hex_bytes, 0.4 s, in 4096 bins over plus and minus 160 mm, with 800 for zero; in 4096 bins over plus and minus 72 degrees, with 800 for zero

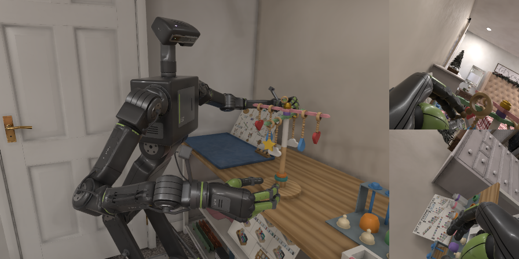R 165 283 538, 84 0 55, 55 8 -83, 30, tips 15 24 125, 24 69 126, 6 69 125, -10 40 66, -22 39 59. L 474 234 1289, -42 16 -89, -78 43 45, 5, tips 15 -36 125, 23 -56 126, 6 -56 125, -10 -43 56, -22 -42 51. Base. Camera 1383, 0 27 96, 100 0 0

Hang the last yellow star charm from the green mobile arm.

8077F07FB800800800AEC80080080080080080080080080080080080080080080068767C8088C89065E6FFF800800800800800800800800800800800800800800800800800800
